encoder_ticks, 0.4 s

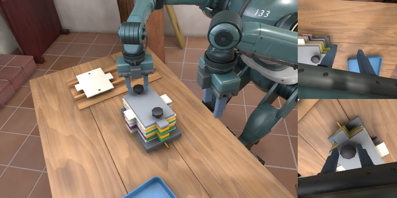R joints 104 6 -100 58 -75 90 164, 557 -21 130, 1 -1 -100, -92 39 -1, 45. L joints 120 47 -100 93 -70 101 -148, 467 245 223, 0 0 -100, 23 97 0, 49. Torso joints 245. Base. Camera 800 568 671, -32 -66 -68, -87 48 -7
3230,2115,911,2712,1199,3074,3918,45,3408,2582,910,3102,1256,3195,367,49,245,0,0,2048

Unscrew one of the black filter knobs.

3229,2112,911,2706,1200,3077,3915,0,3407,2581,910,3101,1256,3195,367,49,245,0,0,2048
